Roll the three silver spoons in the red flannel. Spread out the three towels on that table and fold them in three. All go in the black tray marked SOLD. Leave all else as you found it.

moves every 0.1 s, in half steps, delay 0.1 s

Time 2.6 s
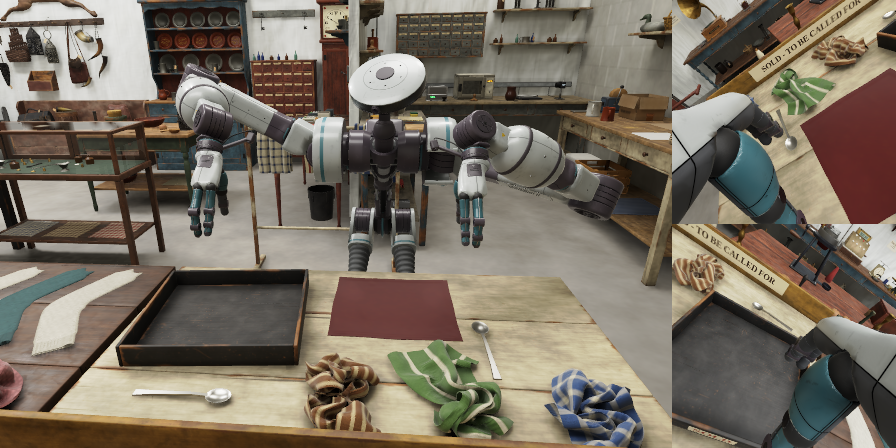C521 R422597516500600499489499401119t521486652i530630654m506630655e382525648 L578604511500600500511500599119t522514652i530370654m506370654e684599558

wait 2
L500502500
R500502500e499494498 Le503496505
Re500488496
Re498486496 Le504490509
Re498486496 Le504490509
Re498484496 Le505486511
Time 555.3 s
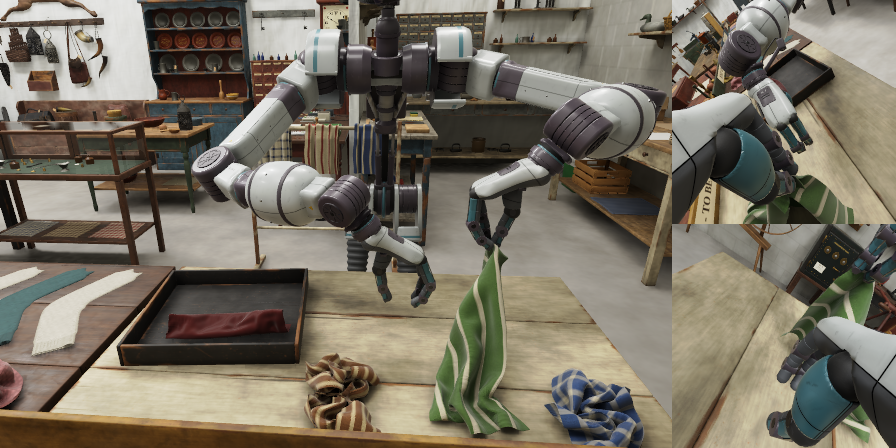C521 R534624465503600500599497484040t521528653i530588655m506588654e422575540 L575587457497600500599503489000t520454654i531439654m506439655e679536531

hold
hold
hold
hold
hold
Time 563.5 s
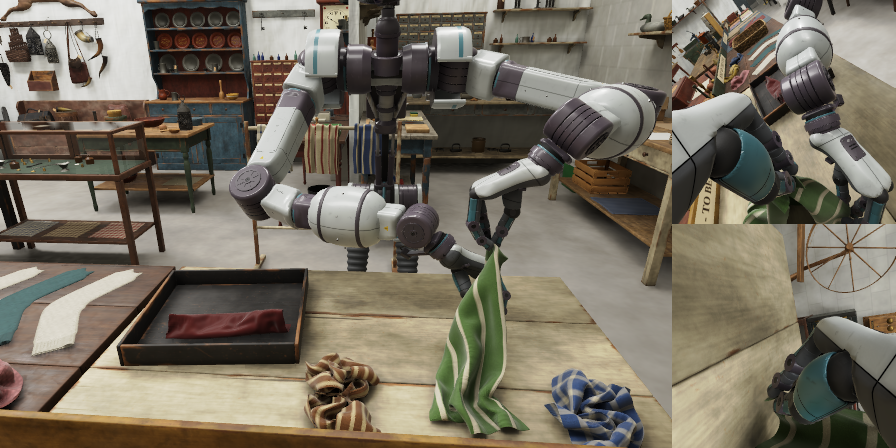C521 R582636462521577439595500533000t520549654i533561655m506564654e446586534 L575588457497600500599503489000t520454654i531439654m506439655e679536531

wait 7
Ri503482493
hold
hold
hold
R487496500 L504502500497500499500
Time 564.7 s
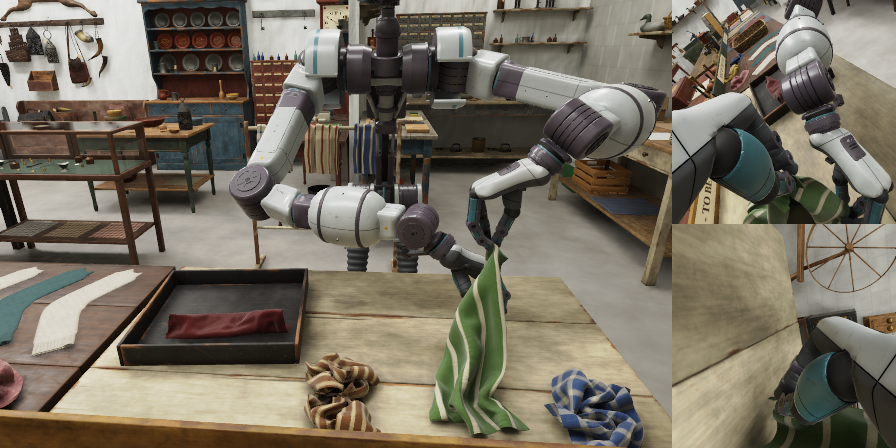C521 R582636462521577439595500533000t517549654i526562654m506564654e446586534 L575587457497600500599503489000t520454654i531439654m506439655e679536531

R474490501501502502500 L506506499496500500500
R462486503503502501500 L509510500496500500500
R458486505504502500500e462480505 L511512499496500500500
R453486503 L513512498494500501500
R451484504504502503500 L514512497494500501500
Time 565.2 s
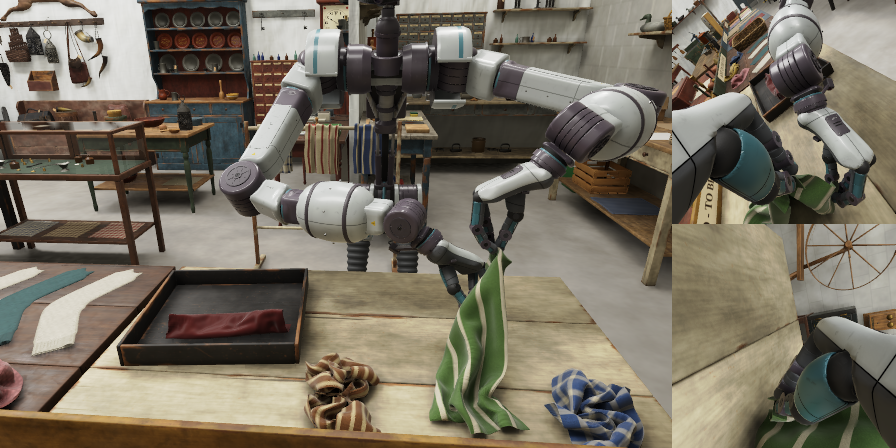C521 R573633463520578441595500531000t517549654i526562654m506564654e440584536 L577590457497600497599503489000t520454654i531439654m506439655e680536533

R446484504505502502500 L515514499494500501500
R448478503505502502500 L514512497494498501500
R448478503505504502500 L512510497494500501500
R452478506 L511508499493500499500
R457476503505502502500 L511506499491500500500
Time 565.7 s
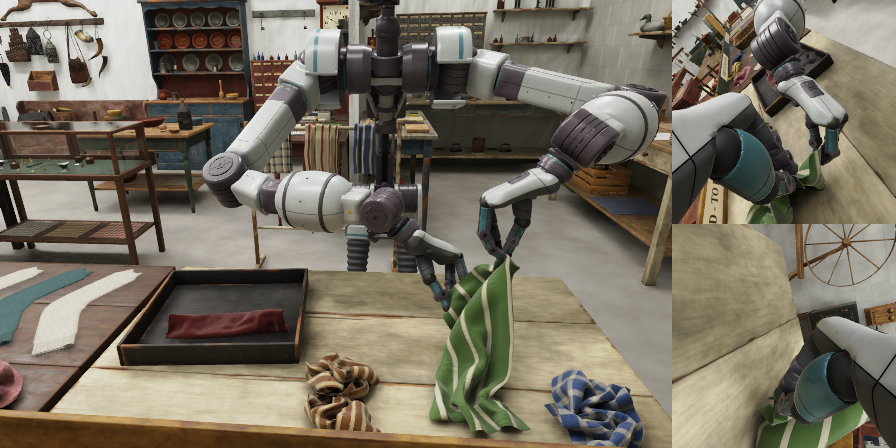C521 R559628465517581443596500529000t517549654i526562654m506564654e428579539 L580593456496599491599503489000t520454654i531439654m506439655e683537536

R462472500505502502500 L510504497492500502500
R465468497505504502500 L509502496492500502500
R468462493505504502500 L507498492491500500500
R466450485508504503500 L506492488491500500500
R466442481508504503500 L504488485489500501500
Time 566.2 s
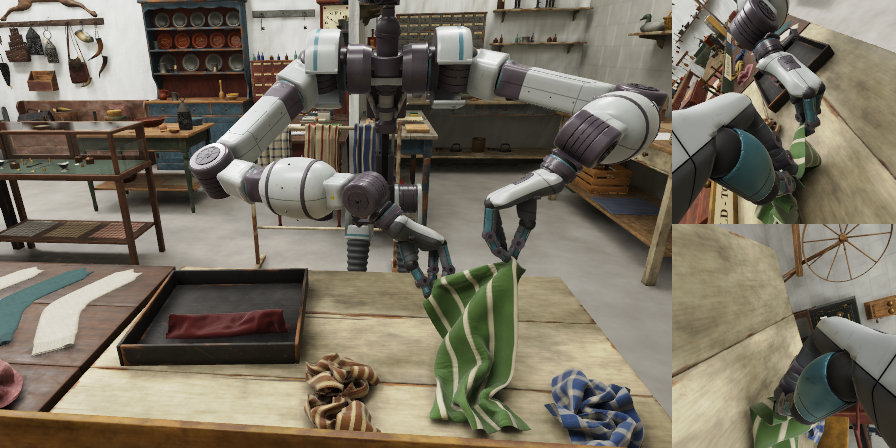C521 R549619464514583446597500526000t517549654i526562654m506564654e420573540 L583593454496598483599502489000t520454654i531439654m506439655e686537539

R467434474507504501500 L505486482489500501500
R471432472508506503500 L505486482489500501500
R474430468508506503500 L504484480489500501500
R475432468507504501500e494456478 L505482478489500501500
R480440468505502502500 L505482478491500500500e500490496
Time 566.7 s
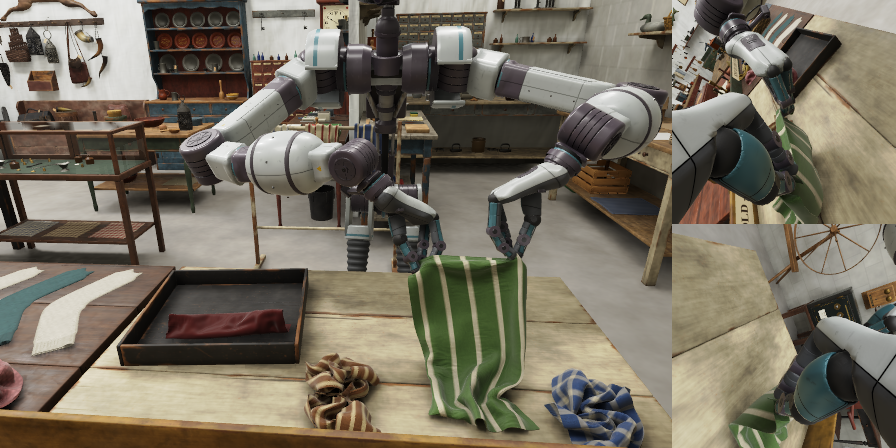C521 R541601458511587452598500522000t517549654i526562655m506565654e417562536 L583589449494596473599503488000t519454654i531439654m506438655e686536540

R484442468504502500500 L505480478493500499500
R488446470504502500500 L504478476496498500500
R488450470 L504478476496498500500
R490450469 L506476475495500498500
R491448467502502499500 L505472473495500498500
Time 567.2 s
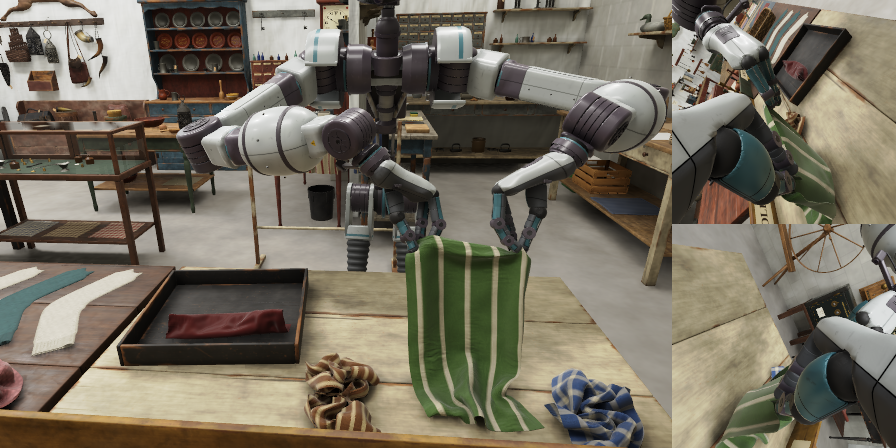C521 R538586450509589455598501521000t517550653i526563655m506567655e418553530 L582583443493594468599504488000t520454654i531439654m506438655e685535538

R491448464 L504466471495500498500
R489448463502500499500 L505464469495500498500
R489450463 L504462467
R491448462e510468484 L504460467496498497500
R489450463502502499500 L504458467495498498500
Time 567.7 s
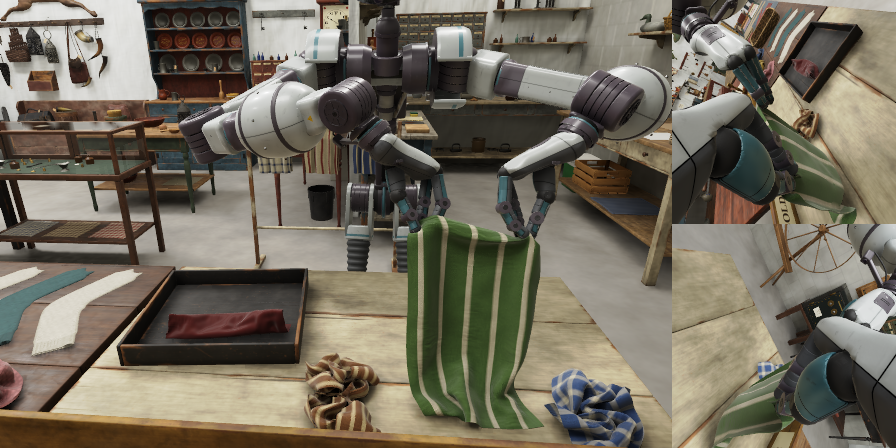C521 R537572441509590457598501522000t517550653i526563655m506567655e422546525 L581573435492593464599503488000t520454654i531439654m506438655e682533534

R489448463 L504456467e489480481
R492452466 L505460469497498499500
R494456465 L500456469497500499500
R492456466 L500456469497500499500
R493460468500502500500 L499458471497500499500
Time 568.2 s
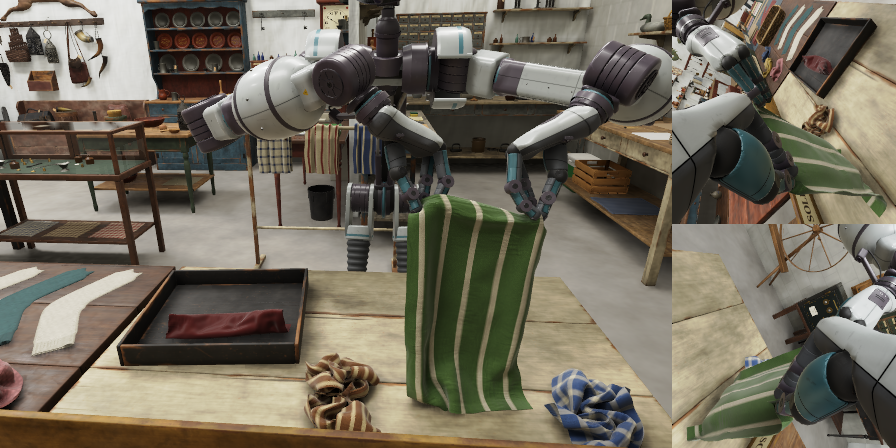C521 R535559432509590458598500521000t517550653i526563655m506567655e427538519 L581560426492592461599503488000t520451653i531442653m506437655e678529528

R495466471502502499500 L500462473497498499500
R496466473 L501462475497498499500t504476491
R495470476 L501466479
R496474478e510478493 L501472479497500499500e489482487
R495478480 L500474482
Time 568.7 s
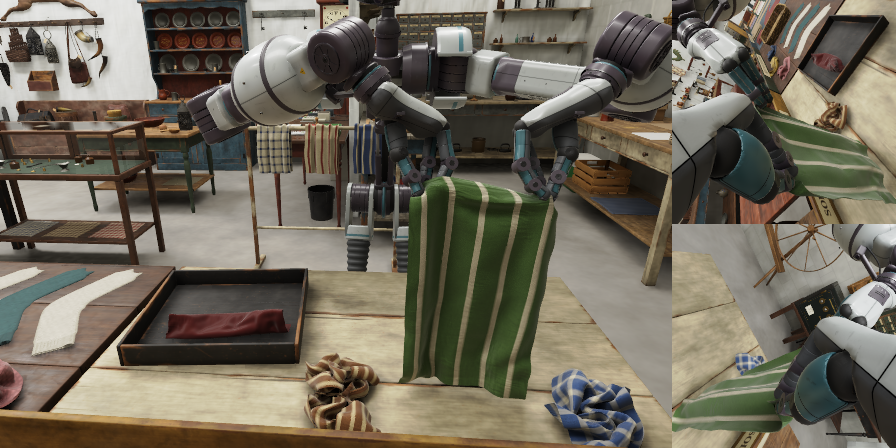C521 R534550426509591459598500521000t517550653i526563655m506567655e432533516 L580551420492591459599503488000t520451653i531442653m506437655e674526523

R495482485 L503478488
R497492488 L503490492
R498494492 L502492495
R497496495
hold
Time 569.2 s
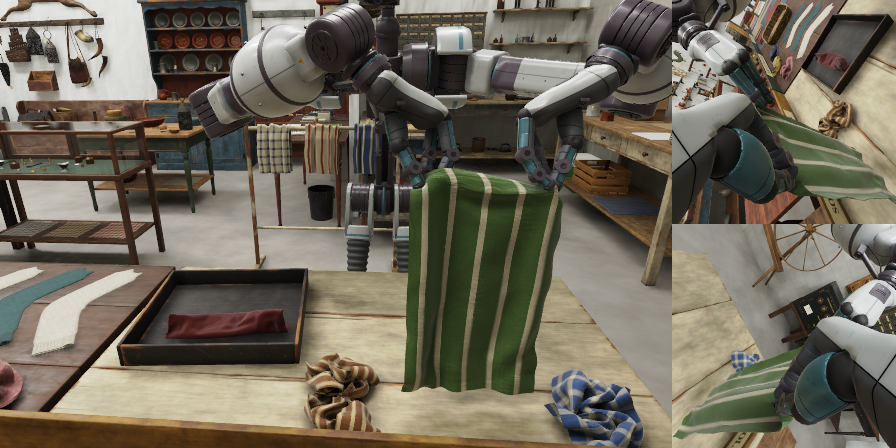C521 R534546422509591459598500521000t517550653i526563655m506567655e434529514 L580546417492591458599503488000t520451653i531442653m506437655e672523521

hold
L504500498
hold
hold
hold
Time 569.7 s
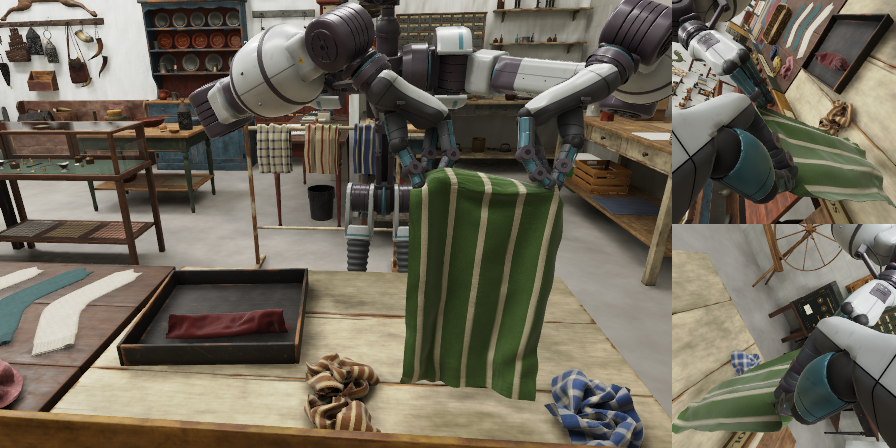C521 R534546422509591459598500521000t517550653i526563655m506567655e434529514 L580546417492591458599503488000t520451653i531442653m506437655e672523521

hold
hold
hold
hold
hold
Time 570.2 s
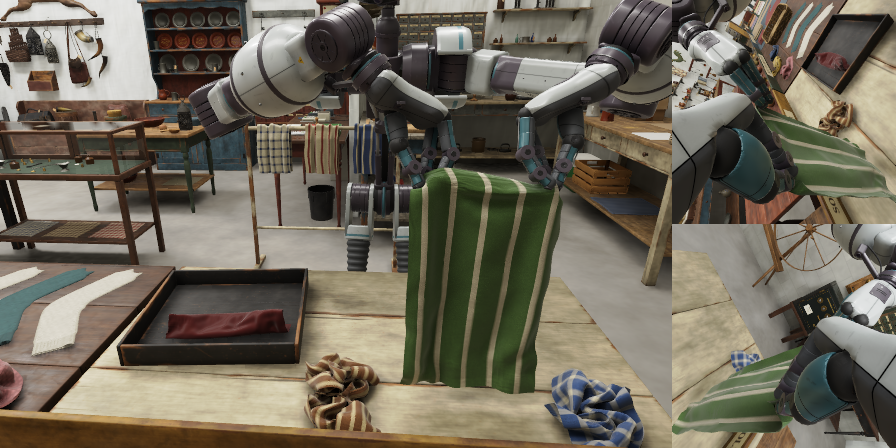C521 R534546422509591459598500521000t517550653i526563655m506567655e434529514 L580546417492591458599503488000t520451653i531442653m506437655e672523521

hold
hold
hold
hold
hold
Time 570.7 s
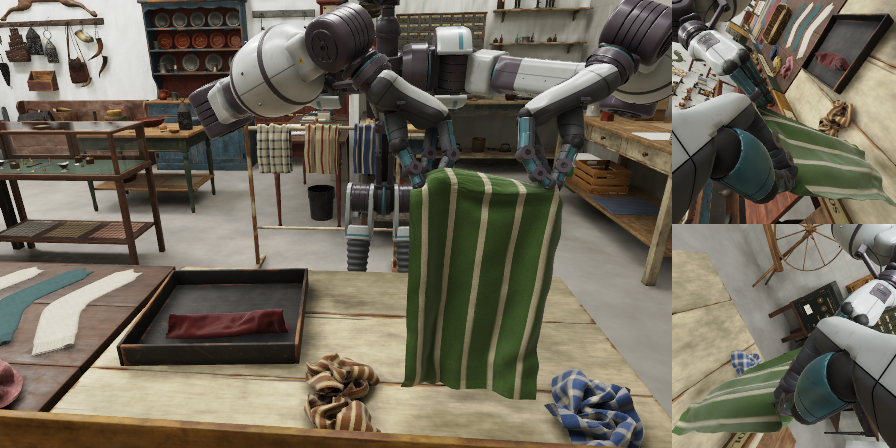C521 R534546422509591459598500521000t517550653i526563655m506567655e434529514 L580546417492591458599503488000t520451653i531442653m506437655e672523521

hold
hold
hold
hold
hold
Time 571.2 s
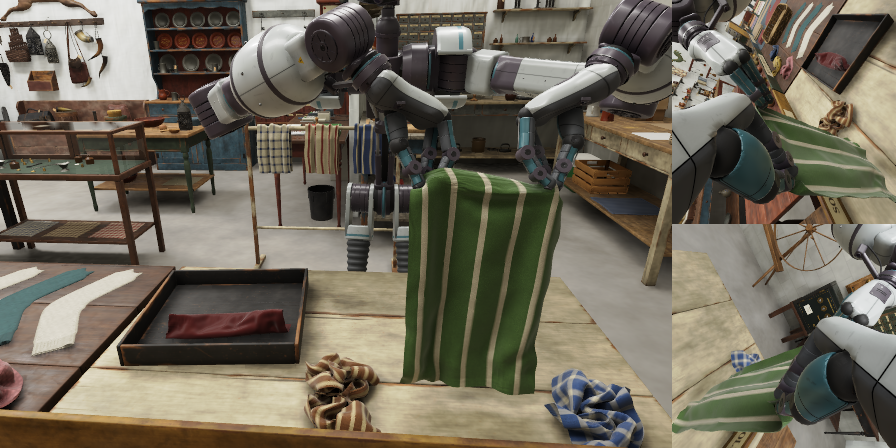C521 R534546422509591459598500521000t517550653i526563655m506567655e434529514 L580546417492591458599503488000t520451653i531442653m506437655e672523521

hold
hold
hold
hold
hold
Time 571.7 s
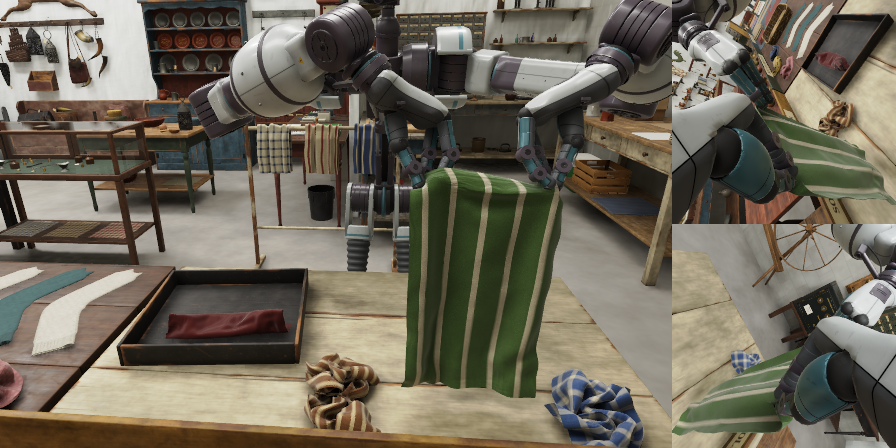C521 R534546422509591459598500521000t517550653i526563655m506567655e434529514 L580546417492591458599503488000t520451653i531442653m506437655e672523521

hold
hold
hold
hold
hold
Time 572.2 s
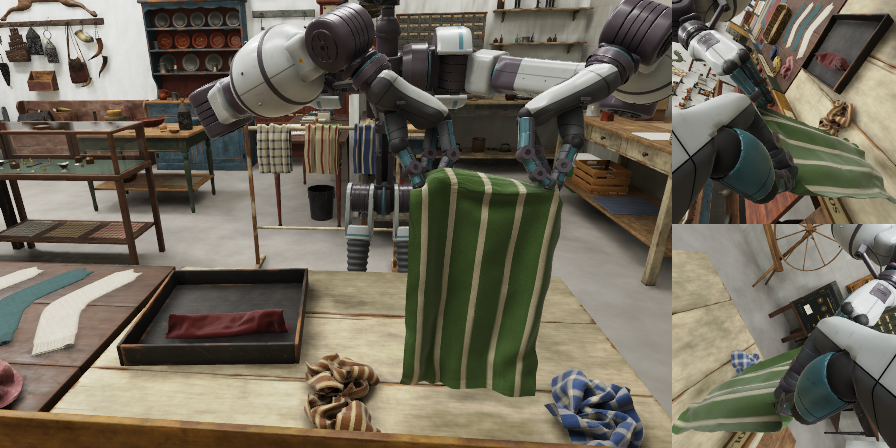C521 R534546422509591459598500521000t517550653i526563655m506567655e434529514 L580546417492591458599503488000t520451653i531442653m506437655e672523521

hold
hold
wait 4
R498508501 L504508503
R498514505 L505514506
R495520509 L506520508
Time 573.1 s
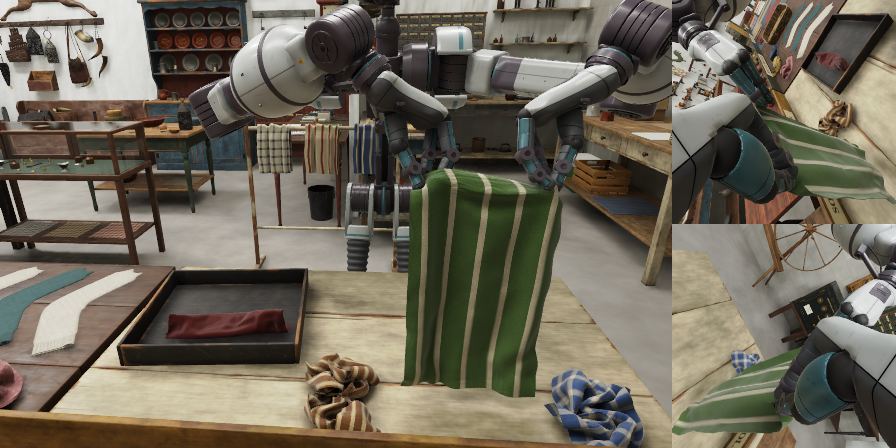C521 R534547422509591459598500521000t517550653i526563655m506567655e434530514 L580547417492591458599503488000t520451653i531442653m506437655e672523521

R495522509 L507522510
R494526512 L508526512
R494526512 L508528512
R495526513 L509526514
R496528515 L507526514
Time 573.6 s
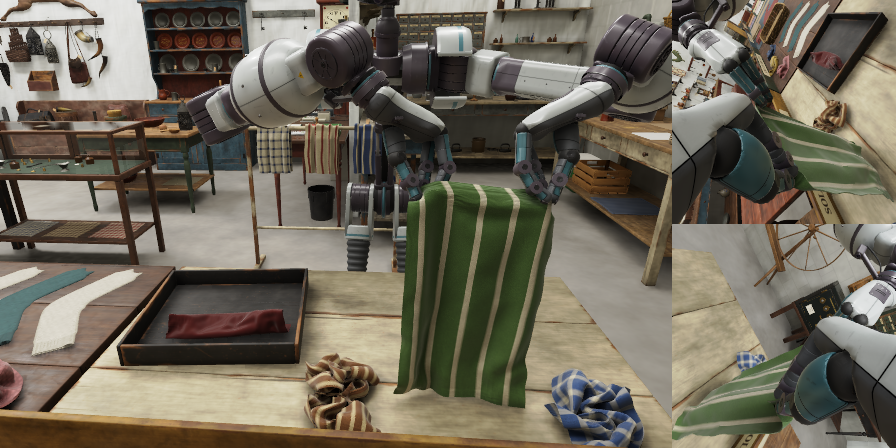C521 R534553425509591459598500521000t517550653i526563655m506567655e431533516 L581553420493591458599503488000t520451653i531442653m506436656e674526524

R497530517 L506528517
R498530519 L506530522
R500528522e482512513 L508530525
R500530527 L507532528
R499532530 L508530530
